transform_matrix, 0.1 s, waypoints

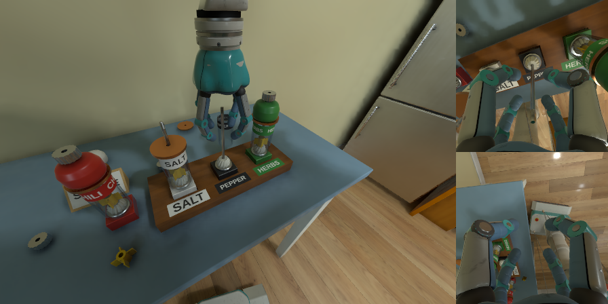R 296 -414 1124, -1 0 -100, -80 59 1, 49, tips 0 -31 123, 32 0 123, 0 31 123, -32 0 123. L 397 -61 970, 0 0 -100, 65 -76 0, 42, tips 0 28 123, 28 0 123, 0 -28 123, -28 0 123. Base. Head -13 42. Camera 158 -18 1128, 73 -16 -67, -22 -98 0
right matrix: -0.595 -0.804 -0.012 0.296 -0.804 0.595 0.001 -0.414 0.006 0.011 -1.000 1.124; gripper: 0.049; thumb: 0.000 -0.031 0.123; index: 0.032 0.000 0.123; middle: 0.000 0.031 0.123; ring: -0.032 0.000 0.123
left matrix: 0.759 0.652 -0.004 0.397 0.652 -0.759 0.002 -0.061 -0.002 -0.004 -1.000 0.970; gripper: 0.042; thumb: 0.000 0.028 0.123; index: 0.028 0.000 0.123; middle: 0.000 -0.028 0.123; ring: -0.028 0.000 0.123
base: 0.000 0.000 0.000
head: -0.221 0.731

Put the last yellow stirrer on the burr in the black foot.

right matrix: -0.594 -0.804 -0.012 0.296 -0.804 0.595 0.001 -0.414 0.006 0.010 -1.000 1.124; middle: 0.000 0.032 0.123
left matrix: 0.856 0.518 -0.006 0.396 0.518 -0.856 0.001 -0.061 -0.004 -0.004 -1.000 1.041; gripper: 0.043
head: -0.222 0.729
